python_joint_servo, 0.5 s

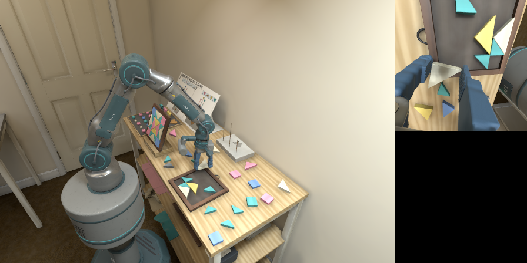R joints 43 26 114 -1 48 -94, 351 -310 63, -13 10 -99, -77 61 16, 58. Torso joints 142. Base. Camera -342 -813 840, 68 49 -55, 58 -82 -1
arm.servo_j([0.758, 0.460, 1.997, -0.025, 0.844, -1.638])
arm.gripper.move(0.058)
torso.move(0.142)
base.move(0.000, 0.000, 0.000)

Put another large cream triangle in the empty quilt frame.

arm.servo_j([0.831, 0.351, 2.249, 0.089, 0.706, -1.301])
arm.gripper.move(0.053)
